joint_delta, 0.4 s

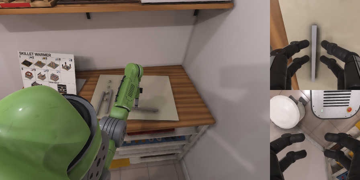R joints -5 -40 -9 136 147 104 62, 173 -190 768, 0 0 -100, 0 100 0, 34, tips 19 -25 130, 18 25 131, -18 25 131, -18 -25 130. L joints 24 -11 84 33 130 134 -40, 486 379 955, 0 0 -100, 83 56 0, 22, tips 18 19 147, 18 -19 146, -18 -19 146, -18 19 147. Torso joints 752. Base. Head 39 46. Camera 94 52 1601, 54 44 -72, 63 -77 0

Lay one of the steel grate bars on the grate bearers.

Rt500500500i500500500m500500500r500500500 L446523433522526462580499t500499500i500500500m500501500r500501500 B500500500 E499500
